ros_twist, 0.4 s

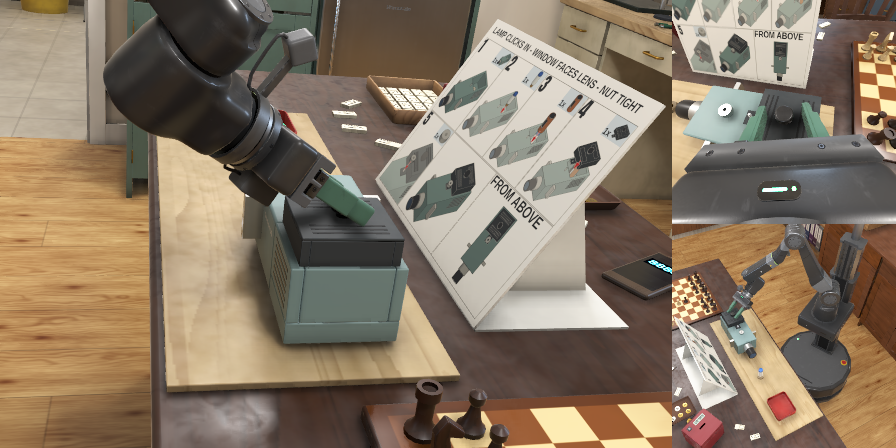R 442 -411 147, 80 -17 -57, -21 -98 0, 50. Base. Camera -54 -907 443, 64 65 -42, 74 -66 12

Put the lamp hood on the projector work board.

twist: {linear: {x: 0.000, y: 0.000, z: 0.000}, angular: {x: 0.00, y: 0.00, z: 0.00}}
gripper: {position: 0.017}
cmd_vel: {linear: {x: 0.000, y: 0.000}, angular: {z: 0.000}}
